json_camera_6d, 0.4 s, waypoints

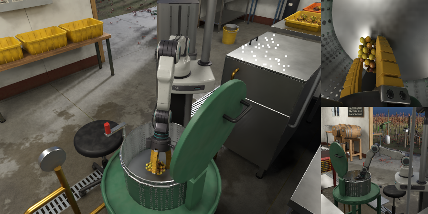R -9 275 1001, -8 97 21, 39 -16 91, 64. Camera 1598, -1 -80 -60
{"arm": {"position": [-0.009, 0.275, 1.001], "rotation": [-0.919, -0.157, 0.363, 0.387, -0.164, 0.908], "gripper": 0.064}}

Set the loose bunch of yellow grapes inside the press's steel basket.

{"arm": {"position": [-0.010, 0.282, 1.004], "rotation": [-0.918, -0.156, 0.364, 0.387, -0.162, 0.908], "gripper": 0.061}}
